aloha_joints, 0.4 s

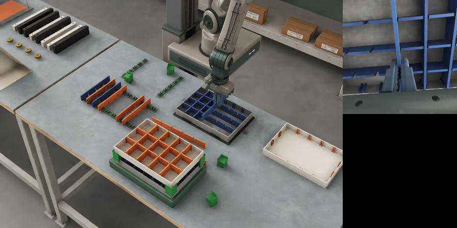R joints 18 25 -41 132 32 33 5, 273 -295 60, 0 0 -100, -100 -1 0, 3. Torso joints 529. Base. Camera 1010 -1481 1345, -46 55 -70, 77 63 0
[0.319, 0.439, -0.719, 2.303, 0.553, 0.567, 0.088, 0.03, 0.529, 0.000, 0.000, 0.000]

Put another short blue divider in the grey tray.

[0.371, 0.480, -0.660, 2.310, 0.613, 0.520, 0.036, 0.00, 0.529, 0.000, 0.000, 0.000]
